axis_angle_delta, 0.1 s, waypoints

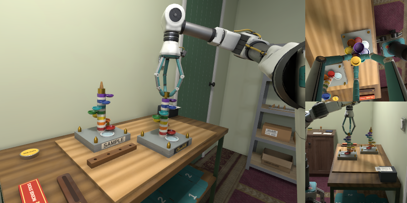R 465 -264 230, 0 1 -100, -68 73 0, 24, tips 0 -19 199, 16 9 199, -16 9 199. Base. Camera 152 290 310, 55 -81 -18, -82 -57 7

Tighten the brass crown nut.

position: 0.1 0.0 0.1; rotation: 0.00 0.00 -1.00 44.7; gripper: 1.0; thumb: 0.0 1.1 -0.4; index: -1.5 -0.8 -0.6; middle: 1.4 -0.9 -0.5
base: 0.0 0.1 0.0
